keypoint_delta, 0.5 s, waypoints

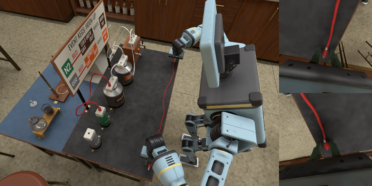R 288 974 986, 8 97 24, -96 1 28, 29. L 55 974 197, -8 97 -24, 96 1 -28, 30. Base. Camera 988, 0 83 56, 100 0 0

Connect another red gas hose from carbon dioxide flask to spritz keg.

R500502500472501509527501492 L499501500472500508529501491 B500501500
